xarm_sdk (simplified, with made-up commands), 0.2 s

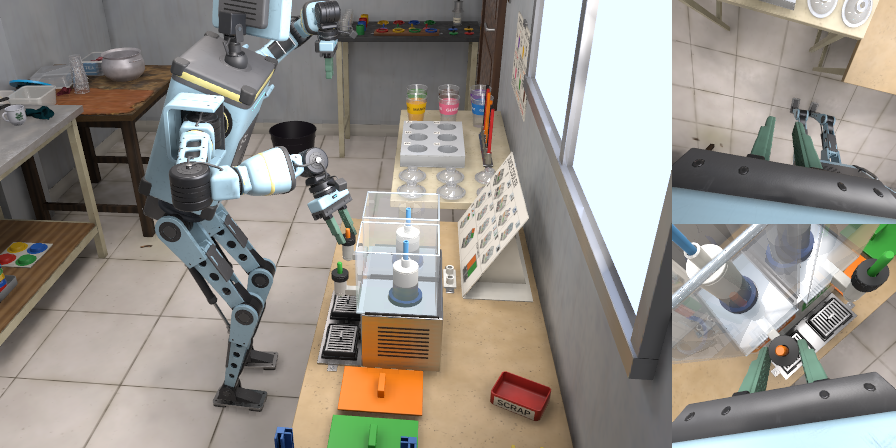R 477 -458 233, 44 -25 -86, -50 -87 0, 38. L 333 318 419, 0 0 -100, 0 -100 0, 25. Base. Camera 666 -1913 1109, -13 86 -50, 99 13 -3
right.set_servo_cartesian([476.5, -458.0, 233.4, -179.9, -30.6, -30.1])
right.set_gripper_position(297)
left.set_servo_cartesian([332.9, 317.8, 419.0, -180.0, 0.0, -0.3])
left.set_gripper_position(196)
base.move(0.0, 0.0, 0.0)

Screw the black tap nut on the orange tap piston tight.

right.set_servo_cartesian([478.5, -457.4, 233.0, -179.7, -30.1, -54.4])
right.set_gripper_position(254)
left.set_servo_cartesian([333.4, 318.1, 418.9, -180.0, 0.0, -0.3])
